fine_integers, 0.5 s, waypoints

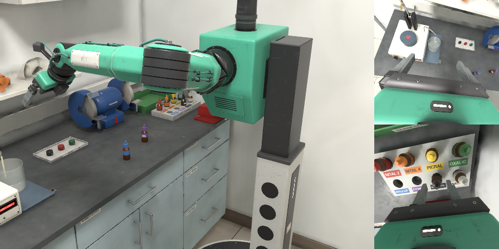R 647 -525 94, 0 0 -100, 0 -100 0, 50. L 473 554 427, 71 -1 -71, -1 -100 1, 110. Base. Camera -520 1298 832, 49 -78 -39, -85 -53 1
64689,-52519,9422,-31405,-68,-34,4990,47270,55447,42726,28893,-1,12001,11000,0,0,0

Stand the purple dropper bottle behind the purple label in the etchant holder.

64515,-47890,14760,-31394,-82,0,5390,47273,55450,42730,28893,-3,12002,11000,-4,-3,-1
